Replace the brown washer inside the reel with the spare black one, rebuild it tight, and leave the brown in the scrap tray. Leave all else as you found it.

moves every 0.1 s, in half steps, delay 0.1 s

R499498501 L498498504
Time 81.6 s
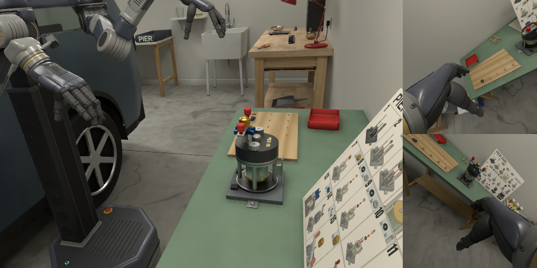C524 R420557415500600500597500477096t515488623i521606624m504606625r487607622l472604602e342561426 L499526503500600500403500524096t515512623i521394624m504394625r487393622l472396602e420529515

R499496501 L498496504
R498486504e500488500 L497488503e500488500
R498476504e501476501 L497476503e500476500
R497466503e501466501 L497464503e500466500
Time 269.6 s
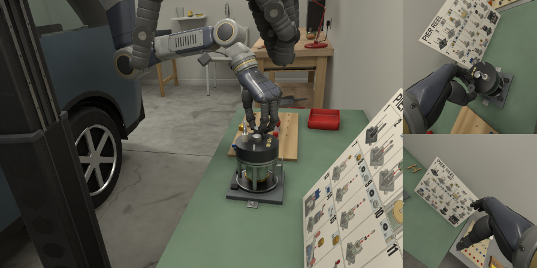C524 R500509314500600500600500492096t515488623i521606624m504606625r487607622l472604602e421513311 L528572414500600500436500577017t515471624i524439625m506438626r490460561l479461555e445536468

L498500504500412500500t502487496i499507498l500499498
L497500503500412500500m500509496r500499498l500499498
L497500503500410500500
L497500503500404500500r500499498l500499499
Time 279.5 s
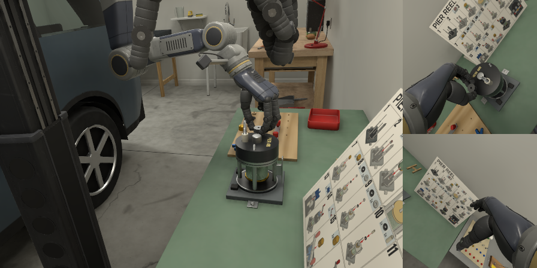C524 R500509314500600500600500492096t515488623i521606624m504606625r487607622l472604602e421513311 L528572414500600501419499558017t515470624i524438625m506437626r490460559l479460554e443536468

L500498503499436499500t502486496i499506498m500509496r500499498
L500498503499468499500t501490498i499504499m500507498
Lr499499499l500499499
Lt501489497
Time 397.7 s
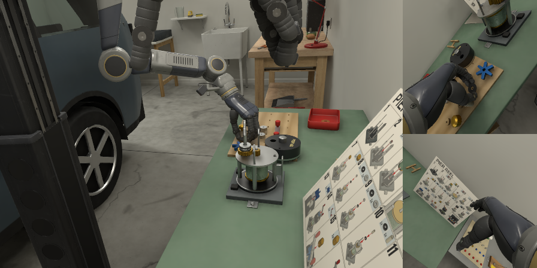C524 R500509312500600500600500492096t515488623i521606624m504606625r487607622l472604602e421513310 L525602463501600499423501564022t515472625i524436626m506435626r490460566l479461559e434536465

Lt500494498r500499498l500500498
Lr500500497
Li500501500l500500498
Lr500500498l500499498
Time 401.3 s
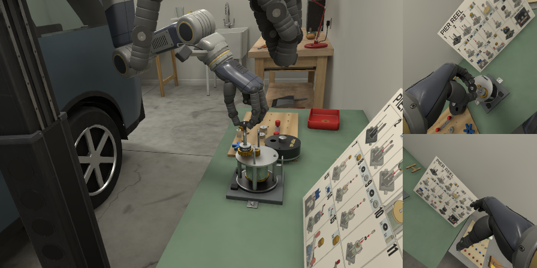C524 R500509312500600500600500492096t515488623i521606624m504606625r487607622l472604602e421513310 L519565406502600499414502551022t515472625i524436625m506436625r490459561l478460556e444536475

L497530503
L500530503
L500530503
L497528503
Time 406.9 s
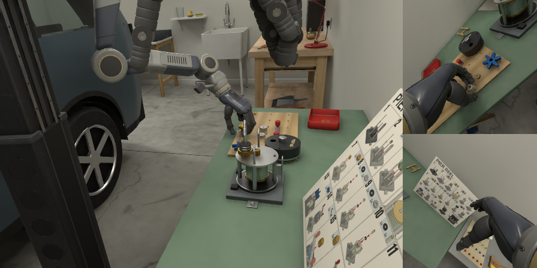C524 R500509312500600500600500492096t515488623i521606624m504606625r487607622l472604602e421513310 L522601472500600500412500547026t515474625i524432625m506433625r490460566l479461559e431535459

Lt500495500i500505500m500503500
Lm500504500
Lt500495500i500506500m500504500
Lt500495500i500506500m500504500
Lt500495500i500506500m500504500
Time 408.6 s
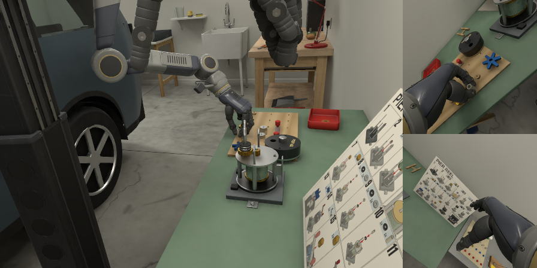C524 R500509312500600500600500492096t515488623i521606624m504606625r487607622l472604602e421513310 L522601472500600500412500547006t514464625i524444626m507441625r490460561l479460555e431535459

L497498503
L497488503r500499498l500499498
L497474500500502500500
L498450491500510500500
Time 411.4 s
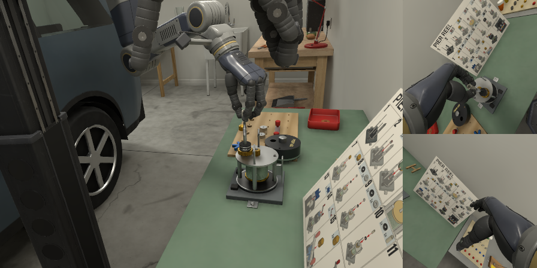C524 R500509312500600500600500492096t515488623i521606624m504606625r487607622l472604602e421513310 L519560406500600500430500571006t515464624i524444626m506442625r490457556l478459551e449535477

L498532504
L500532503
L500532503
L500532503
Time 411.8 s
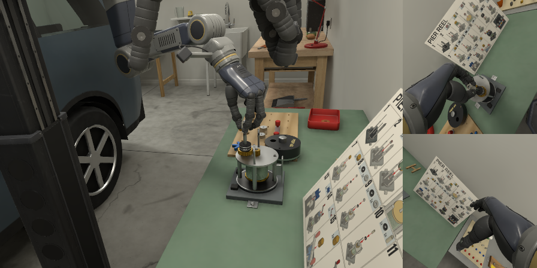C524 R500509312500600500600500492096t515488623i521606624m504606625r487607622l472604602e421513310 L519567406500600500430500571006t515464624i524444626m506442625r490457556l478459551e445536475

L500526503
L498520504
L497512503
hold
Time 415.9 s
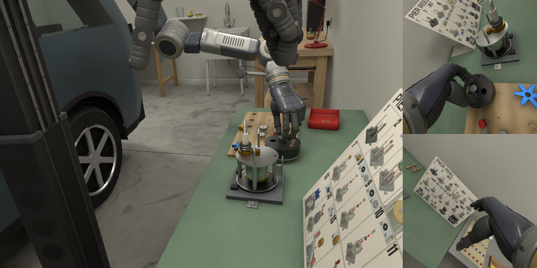C524 R500509312500600500600500492096t515488623i521606624m504606625r487607622l472604602e421513310 L550591440500600500474500597029t515475624i524432625m506432625r490460566l478461560e474525488

hold
hold
hold
Lt500494500i500505500m500504500
hold
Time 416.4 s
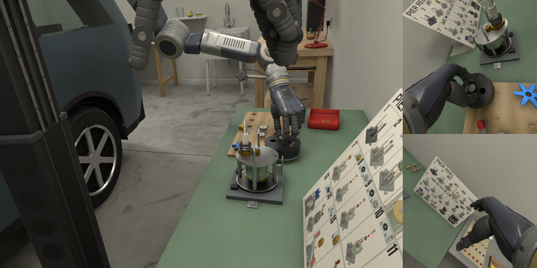C524 R500509312500600500600500492096t515488623i521606624m504606625r487607622l472604602e421513310 L550592440500600500474500597028t515475624i524432625m506432625r490460566l478461560e474525488

Li500506500m500504500
Lt500495500i500506500m500505500
Lt500495500i500506500
Lt500500499i500501500m500505500
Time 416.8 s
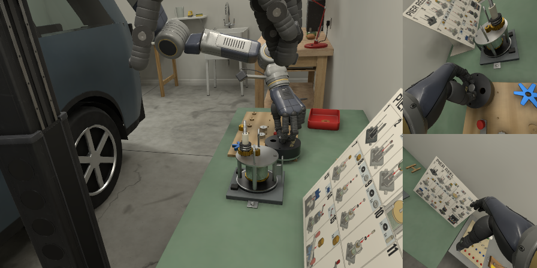C524 R500509312500600500600500492096t515488623i521606624m504606625r487607622l472604602e421513310 L550592440500600500474500597017t515469625i524438626m506438625r490460566l478461560e474525488

Lt501496499i500503499m500501500
Lt501489497i499506498m500503498r500500499l501500499
Lt502482495i498509497m500505497r500500497l501500497
Lt501486496i498507498m500504498
Li499508498m500505498r500500497
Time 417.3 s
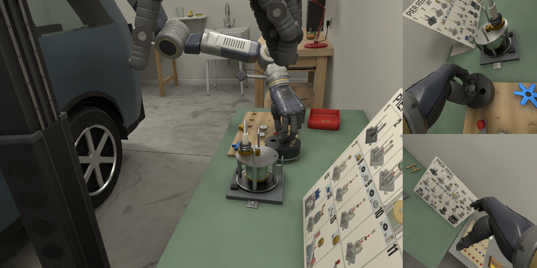C524 R500509312500600500600500492096t515488623i521606624m504606625r487607622l472604602e421513310 L550592440500600500474500597014t515468624i524439626m506439625r490460565l479461558e474525488

Lt502487496r500500497l501500498
Ll501500498
Lr500500497l500500498
Lr500500497l500500498
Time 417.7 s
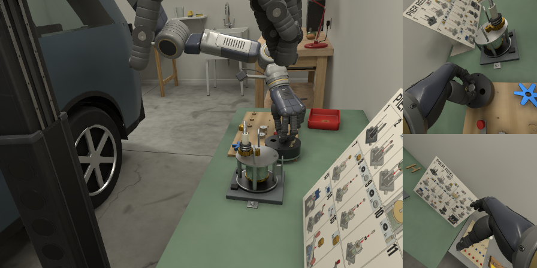C524 R500509312500600500600500492096t515488623i521606624m504606625r487607622l472604602e421513310 L550592440500600500474500597014t515468624i525440626m506439625r491460561l479461555e474525488

L499494501
L499482501r499499498l500499498
L496458498
L490430492500496500500
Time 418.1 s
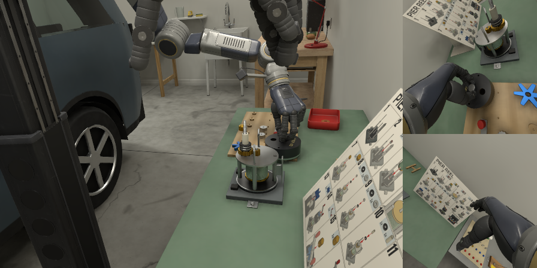C524 R500509312500600500600500492096t515488623i521606624m504606625r487607622l472604602e421513310 L550591440500600500474500597014t515468624i525440626m506439625r490460558l479460553e474525488

L484412482500494500500t502486496i498508497r500499499l500499499e489500515
L477402469500494500500t503484495i497509496m499507497
L468404456500494500500t503483494i497510496r500499499l500499499
L459410446501492501500t503482494r500499499
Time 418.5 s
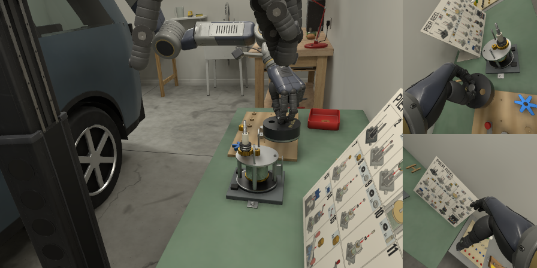C524 R500509312500600500600500492096t515488623i521606624m504606625r487607622l472604602e421513310 L547573436501600500470500596014t515468624i524440626m506439625r490459557l478459552e471526491

L454418437501492501500m500507497
L451426431500492500500r500498499
L448436425499492501500
L444446421499494501500
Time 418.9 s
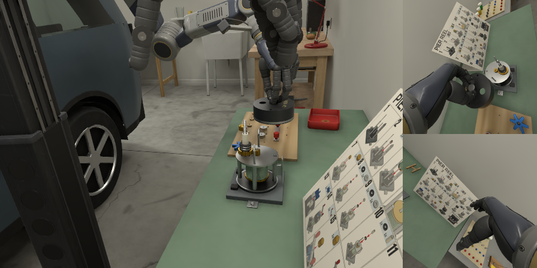C524 R500509312500600500600500492096t515488623i521606624m504606625r487607622l472604602e421513310 L538555423501600501465500594013t515468624i524439626m506439625r490458556l478458551e470527489

L447466427500494500500e511500482
L454494437500494500500e502504485
L468518459
L485532484
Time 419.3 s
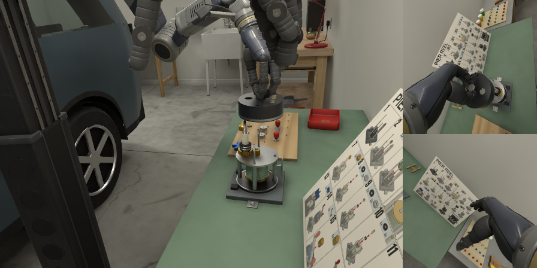C524 R500509312500600500600500492096t515488623i521606624m504606625r487607622l472604602e421513310 L527548406500600501460499592013t515468624i524439626m506439625r490457556l478458551e472527484

L497534500
L498530504
L498524504
L497518503499500499500
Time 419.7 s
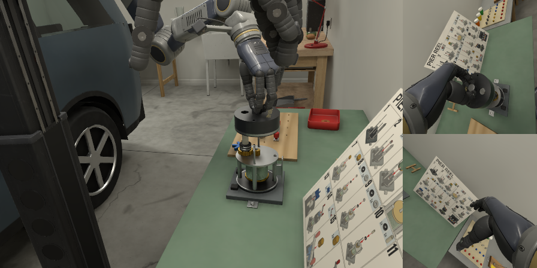C524 R500509312500600500600500492096t515488623i521606624m504606625r487607622l472604602e421513310 L525556404500600501460499592013t515468624i524439626m506439625r490457556l478458551e468530483

L499512501
hold
hold
hold
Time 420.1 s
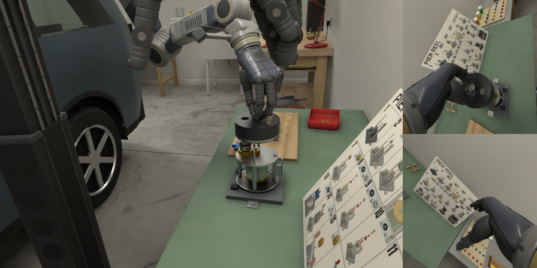C524 R500509312500600500600500492096t515488623i521606624m504606625r487607622l472604602e421513310 L525558404500600500460500592013t515468624i524439626m506439625r490457556l478458551e467530483

L498500504500498500500
L497502506500494500500
L496504504500494500500
L497508503500496500500
L499510501
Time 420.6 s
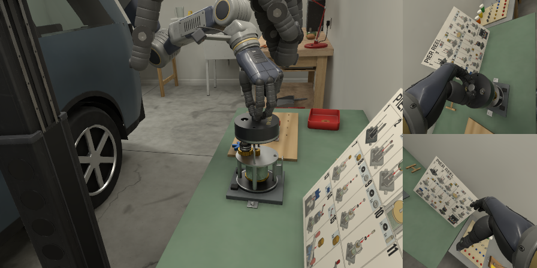C524 R500509312500600500600500492096t515488623i521606624m504606625r487607622l472604602e421513310 L525559404500600500457500590013t515468624i524439626m506439625r490457556l478458551e465531482

L499510501
L497510503
L497510503
L497510503
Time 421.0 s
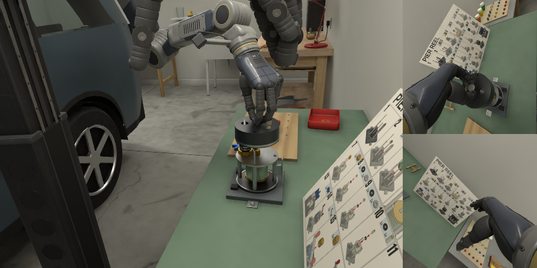C524 R500509312500600500600500492096t515488623i521606624m504606625r487607622l472604602e421513310 L525561404500600500457500590013t515468624i524439626m506439625r490457556l478458551e464531482

L497510503
L499510501
L500510503
L499510501
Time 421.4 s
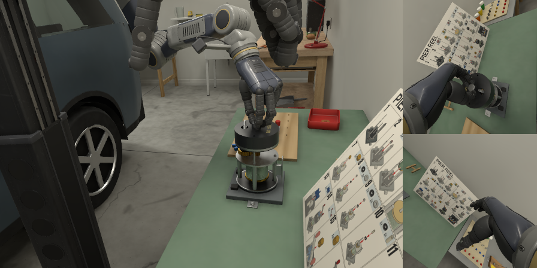C524 R500509312500600500600500492096t515488623i521606624m504606625r487607622l472604602e421513310 L525564404500600500457500590013t515468624i524439626m506439625r490457556l478458551e463532482

L497510503
L497510503
L497510503
L497510503
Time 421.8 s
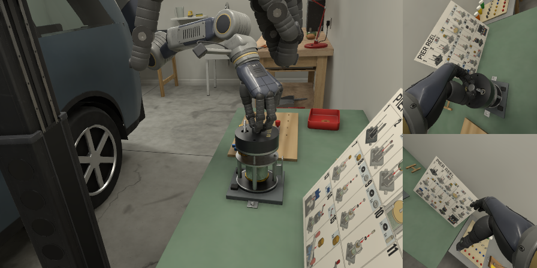C524 R500509312500600500600500492096t515488623i521606624m504606625r487607622l472604602e421513310 L525567404500600500457500590013t515468624i524439626m506439625r490457556l478458551e462532481

L499510501
L499510501
L499510501
L498510504
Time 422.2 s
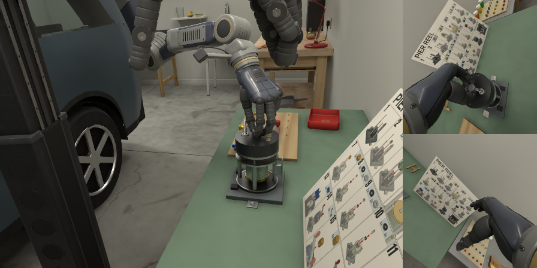C524 R500509312500600500600500492096t515488623i521606624m504606625r487607622l472604602e421513310 L525569404500600500457500590013t515468624i524439626m506439625r490457556l478458551e461532481

L497510503t502483495
L497510503
L499508501
L499504501
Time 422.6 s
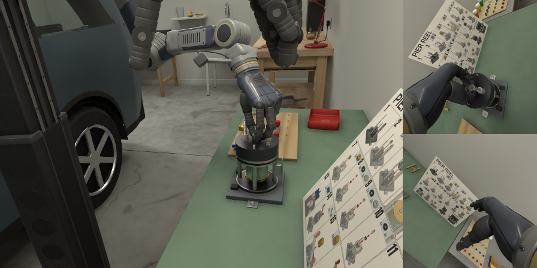C524 R500509312500600500600500492096t515488623i521606624m504606625r487607622l472604602e421513310 L525572404500600500457500590013t514468624i524439626m506439625r490457556l478458551e460533481

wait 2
Lt501491498i499505499m500504499
Lt500501500i500501500m500501500
Lt500501500i500499500m500498500
L497498503t500502500i500497500m500497500
L497484503t500503500i500496500m500496500
L497464503t500506500i500493500m500494500r500501502l500501501
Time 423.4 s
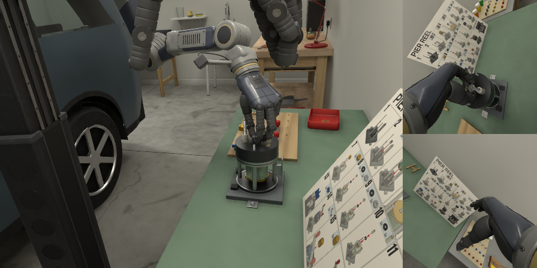C524 R500509312500600500600500492096t515488623i521606624m504606625r487607622l472604602e421513310 L525572404500600500457500590018t514470625i524438626m506437625r490457556l478458551e460533481

L500438503t501504500i500495500m500496500r500504503l500500503
L501424507r500501505l500501504e533486513
L505432533500492500500r500501504l501503504e515492516
L511454563500484500500r500499505l501502504e487502515
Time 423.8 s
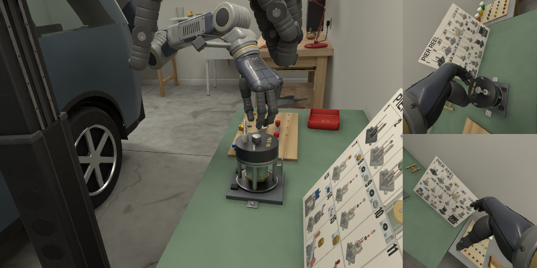C524 R500509312500600500600500492096t515488623i521606624m504606625r487607622l472604602e421513310 L525560405500600500457500590028t515475625i524432626m506432625r490460559l478459554e464531482

L514484584499480501500r500501505l501501504
L518508594500480500500
L519524596500478500500r500500502
L518532594500476500500r500500501l500500501
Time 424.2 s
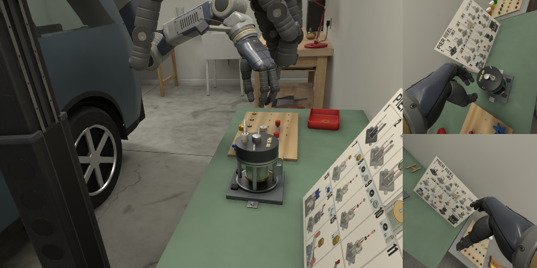C524 R500509312500600500600500492096t515488623i521606624m504606625r487607622l472604602e421513310 L529556421500600500445500583028t515475625i524431626m506432625r490460565l479461559e457533484

L518540592500476500500
L518544589501476501500
L517548587501476501500
L517552584501476499500
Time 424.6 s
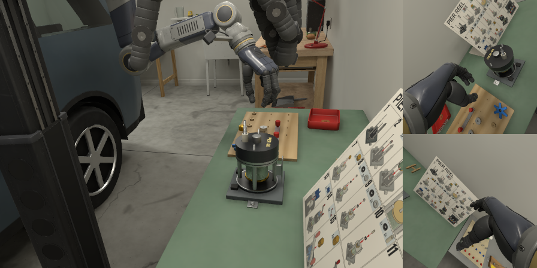C524 R500509312500600500600500492096t515488623i521606624m504606625r487607622l472604602e421513310 L533564441500600500430500572028t515475625i524431626m506432625r490460566l479461560e446535480

L516558580501476499500
L515564576501478499500
L512570567500480500500
L510572556500480500500
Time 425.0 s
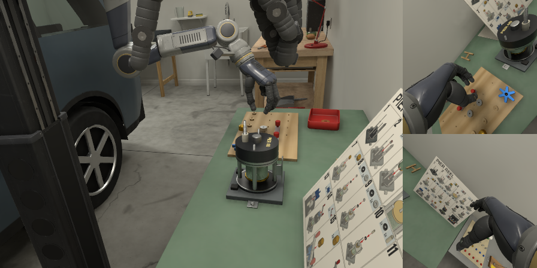C524 R500509312500600500600500492096t515488623i521606624m504606625r487607622l472604602e421513310 L537577458500600500419500559028t515475625i524431626m506432625r490460566l479461560e442536476

L507568537501482499500
L503562521501488499500
L500548508500494500500
L498534504
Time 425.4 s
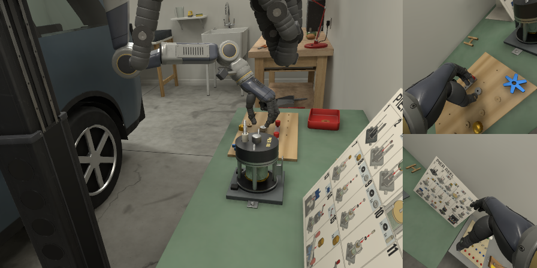C524 R500509312500600500600500492096t515488623i521606624m504606625r487607622l472604602e421513310 L539592467500600500412500548028t515475625i524431626m506432625r490460566l479461560e441536475

L499518501
hold
hold
hold
hold
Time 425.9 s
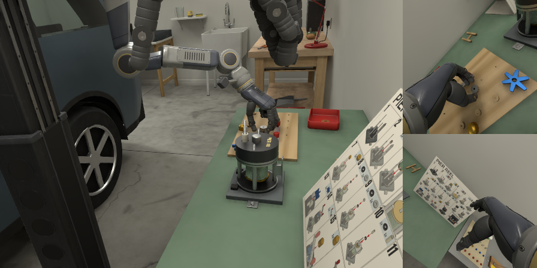C524 R500509312500600500600500492096t515488623i521606624m504606625r487607622l472604602e421513310 L539597467500600500412500547028t515475625i524431626m506432625r490460566l479461560e442536476

L499502501
L500506503
L500512503
L499516501
L499516501
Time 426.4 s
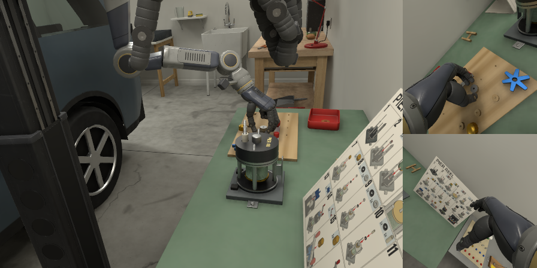C524 R500509312500600500600500492096t515488623i521606624m504606625r487607622l472604602e421513310 L539599467500600500412500547028t515475625i524431626m506432625r490460566l479461560e442536476

L499510501
L499504501
hold
hold
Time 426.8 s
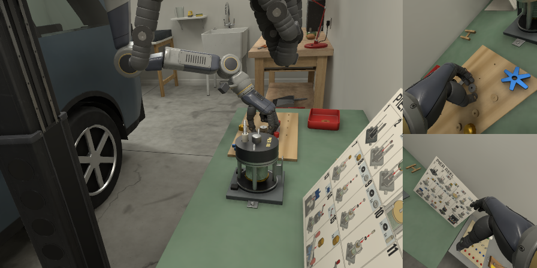C524 R500509312500600500600500492096t515488623i521606624m504606625r487607622l472604602e421513310 L539601467500600500412500547028t515475625i524431626m506432625r490460566l479461560e442536477

hold
hold
hold
L497500500
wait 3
Lt500494499i500507499m500505500
hold
Lt500494500i500506500m500505500
Lt500501500i500505500
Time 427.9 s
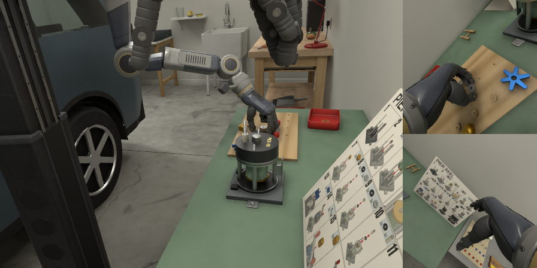C524 R500509312500600500600500492096t515488623i521606624m504606625r487607622l472604602e421513310 L539601467500600500412500547020t515471624i524436625m506436625r490460566l479461560e442536476

Lt500498499i500501499m500501499
Lt501492498i499502499m500503499r500500498l500500498
Lt502485496i499503498m500505498r500500497l501500497
Li499505498m500506498
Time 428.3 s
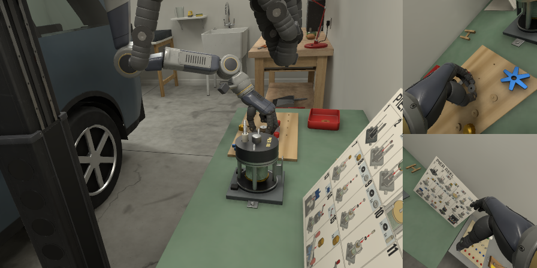C524 R500509312500600500600500492096t515488623i521606624m504606625r487607622l472604602e421513310 L539601467500600500412500547019t515471624i524438625m506437625r490460565l479461559e442536476

Lt501487496i499507498m500508497r500500497l501499497
Lr500500497
Ll500500498
Lr500500497l500500498
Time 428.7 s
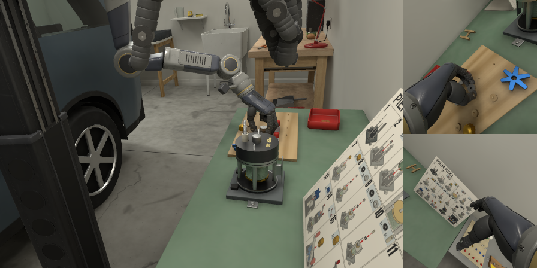C524 R500509312500600500600500492096t515488623i521606624m504606625r487607622l472604602e421513310 L539601467500600500412500547017t516469624i524438625m506437625r491460561l479460555e442536476

hold
L499492501r499499497l500499498
L499482501
L499470501
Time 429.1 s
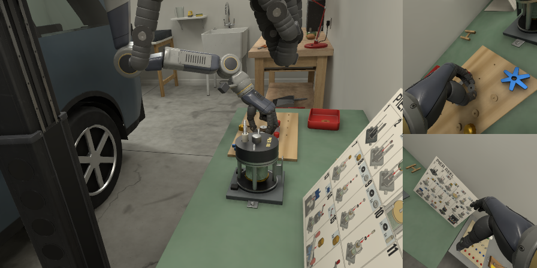C524 R500509312500600500600500492096t515488623i521606624m504606625r487607622l472604602e421513310 L539600467500600500412500547017t515469624i524438625m506437625r490459558l479460553e442536476

L499458501r500499499l500499498
L497446494500494500500
L494432484500482500500
L489424467500472500500t500487496r500499499
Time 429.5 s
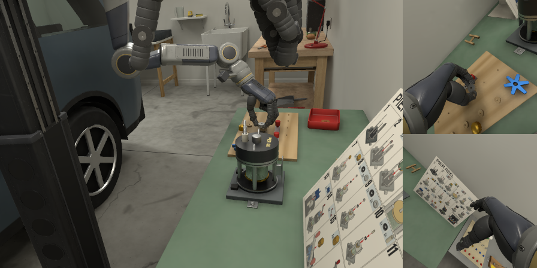C524 R500509312500600500600500492096t515488623i521606624m504606625r487607622l472604602e421513310 L539590466500600500410500544017t515469624i524438625m506437625r490458557l478459551e441536475

L487424450500466500500
L485428433500464500500
L484436426500462500500
L483446424500460500500
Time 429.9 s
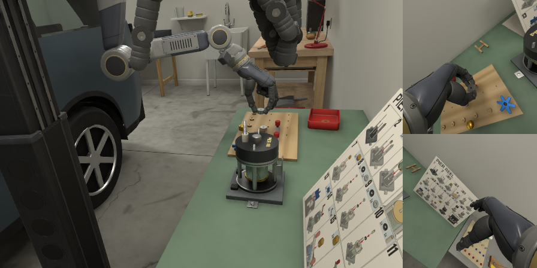C524 R500509312500600500600500492096t515488623i521606624m504606625r487607622l472604602e421513310 L537574454500600500402500520016t515469624i524439625m506437625r490458556l478459551e436536469

L483452424500460500500
L483456421499460501500e559498547
L480462418499460501500e592492554
L480470415500460500500e616482535
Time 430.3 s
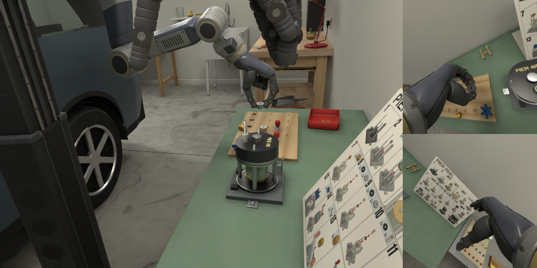C524 R500509312500600500600500492096t515488623i521606624m504606625r487607622l472604602e421513310 L533564436500600500400500490016t515469624i524439625m506437625r490458556l478459551e441536474

L480478410499462499500e623476502
L481492417497466500500
L483514434499472501500
L488526460499482501500
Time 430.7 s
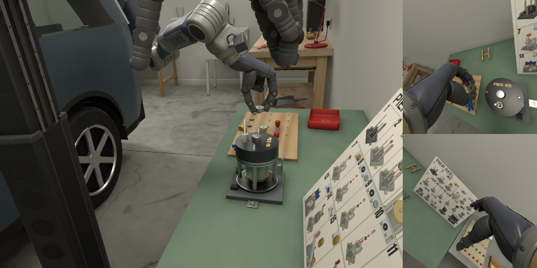C524 R501509312500600500600500492096t515488623i521606624m504606625r487607622l472604602e421513310 L529561418500600501406501465016t515469624i524439625m506437625r490458556l478459551e465532476

L492530485497492500500
L497526500
L498518504500500500500
L497510503
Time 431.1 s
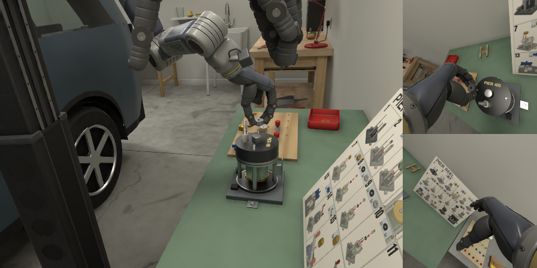C524 R500509312500600500600500492096t515488623i521606624m504606625r487607622l472604602e421513310 L528567414500600500409500459016t515469624i524439625m506437625r490458556l478459551e468531472

hold
L499500501
hold
hold
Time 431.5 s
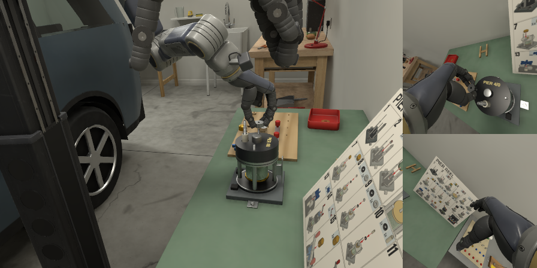C524 R500509312500600500600500492096t515488623i521606624m504606625r487607622l472604602e421513310 L528568414500600500409500459016t515469624i524439625m506437625r490458556l478459551e468531472

hold
hold
hold
L497498503
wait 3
L497500503
L497504500
